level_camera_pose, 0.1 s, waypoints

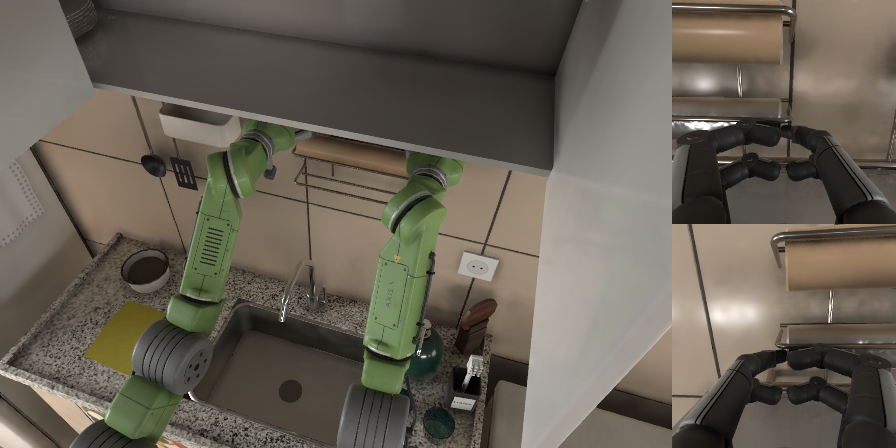R 207 506 720, 37 9 93, -93 1 37, 0, tips 0 -2 148, 18 11 109, -18 11 109, -18 -11 109. L -85 505 818, 32 9 94, -95 0 32, 0, tips 0 2 148, 18 -11 108, -18 -11 108, -18 11 108. Camera 2155, 0 72 70, 100 0 0
R552626430537509593407501537000t500500500i500500500m500500500r500500500 L479626454532509594405500532000t500500500i500500500m500500500r500500500

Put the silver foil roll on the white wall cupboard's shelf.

R551622430538508592407500538000t501504499m500500501r500500501 L480621454532509594405500532000t500496498
